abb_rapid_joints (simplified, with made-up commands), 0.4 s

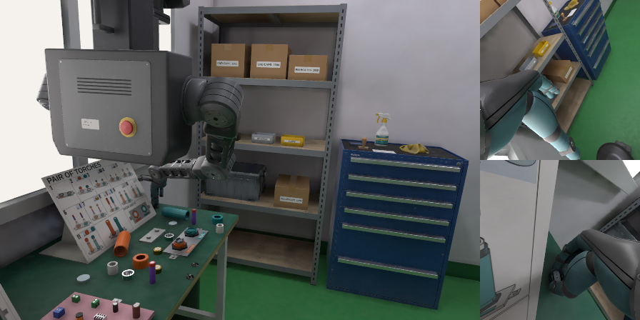R joints 45 -8 -82 58 18 -50 47, 498 206 19, 1 0 -100, 84 54 1, 22, tips 15 27 124, 24 63 126, 6 65 125, -10 41 57. L joints 62 -5 -7 74 19 -101 -18, 680 99 432, 0 1 -100, -82 58 0, 96, tips 15 12 123, 21 -106 124, 4 -106 125, -13 -107 122. Torso joints 399. Base. Camera -742 -505 563, 94 24 -22, 26 -97 4
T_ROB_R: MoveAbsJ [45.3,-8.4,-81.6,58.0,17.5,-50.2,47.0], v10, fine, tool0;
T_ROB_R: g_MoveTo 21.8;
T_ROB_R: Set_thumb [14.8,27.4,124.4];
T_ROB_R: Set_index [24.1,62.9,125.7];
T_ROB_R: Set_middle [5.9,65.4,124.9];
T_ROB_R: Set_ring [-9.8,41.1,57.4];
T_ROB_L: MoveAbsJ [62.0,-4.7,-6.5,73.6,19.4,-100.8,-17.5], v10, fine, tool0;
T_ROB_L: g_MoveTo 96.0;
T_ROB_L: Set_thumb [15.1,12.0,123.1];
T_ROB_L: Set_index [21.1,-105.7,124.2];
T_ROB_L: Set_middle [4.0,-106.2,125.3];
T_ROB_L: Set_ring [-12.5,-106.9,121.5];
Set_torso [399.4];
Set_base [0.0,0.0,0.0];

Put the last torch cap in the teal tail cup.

T_ROB_R: MoveAbsJ [44.3,-0.1,-78.9,78.9,13.2,-66.3,55.1], v300, fine, tool0;
T_ROB_R: g_MoveTo 6.4;
T_ROB_R: Set_thumb [15.8,36.5,122.4];
T_ROB_R: Set_index [23.3,57.8,124.3];
T_ROB_R: Set_middle [5.9,62.6,124.3];
T_ROB_R: Set_ring [-9.9,42.6,55.9];
T_ROB_L: MoveAbsJ [61.9,-4.8,-6.5,73.7,19.4,-100.9,-17.5], v10, fine, tool0;
